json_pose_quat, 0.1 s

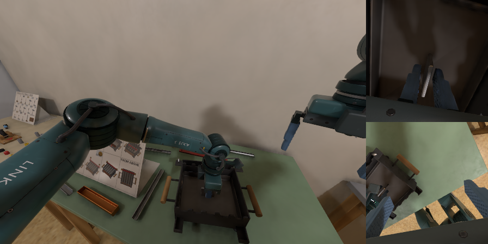R 299 -309 319, 0 0 -100, -69 -72 0, 110. L 389 -113 70, 0 1 -100, -98 18 0, 20. Base. Camera 120 -5 508, 88 -5 -48, -5 -100 0
{"right": {"position": [0.299, -0.309, 0.319], "rotation": [0.002, 0.929, -0.371, 0.002], "gripper": 0.110}, "left": {"position": [0.389, -0.113, 0.070], "rotation": [0.004, -0.640, 0.768, 0.002], "gripper": 0.020}, "base": [0.000, 0.000, 0.000]}

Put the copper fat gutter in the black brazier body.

{"left": {"position": [0.389, -0.112, 0.094]}}
